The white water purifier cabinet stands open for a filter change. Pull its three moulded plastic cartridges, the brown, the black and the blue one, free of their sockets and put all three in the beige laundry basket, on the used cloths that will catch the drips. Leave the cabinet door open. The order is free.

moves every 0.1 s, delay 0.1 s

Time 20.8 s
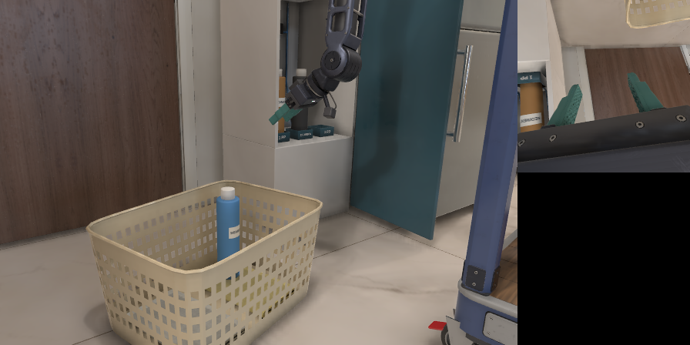C515 R519540540438566542444500417068e575378529

R530472552500510499500
R529473553500510499500
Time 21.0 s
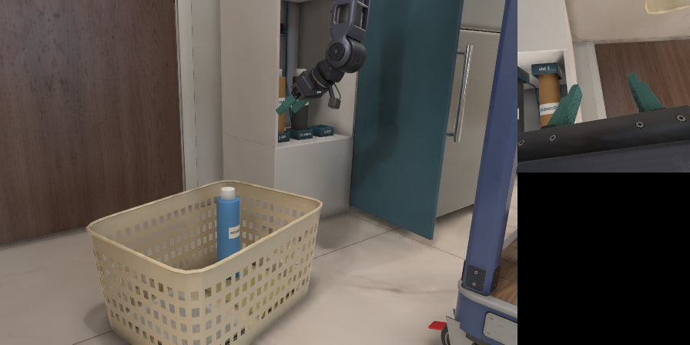C515 R524534549441566546439500421068e579372534

R528473553500510499500
R528474555500510500500e526473526
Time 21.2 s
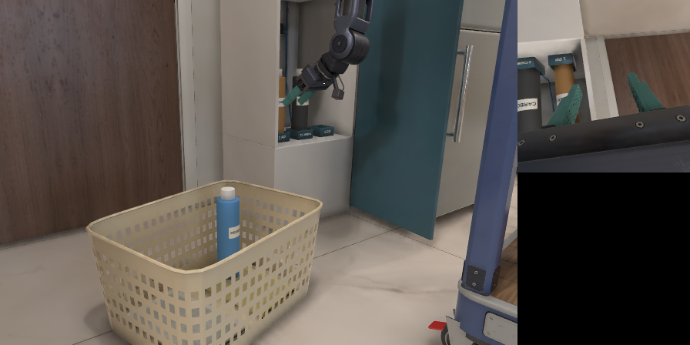C515 R530530559444567550434500425068e583367538

R527474556500509500500
R526476557499509500500
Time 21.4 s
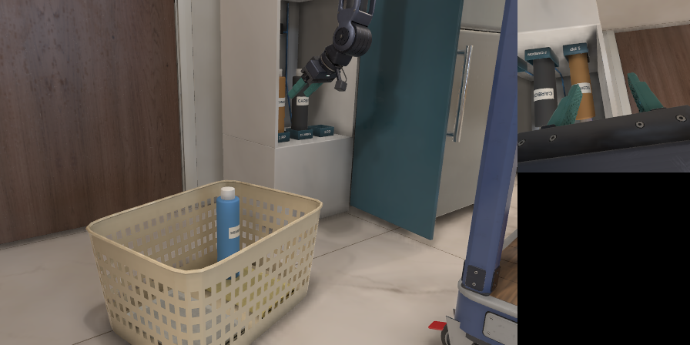C515 R535525569447567553429500429068e588362543

R523476556499508500500
R520477558500507500500
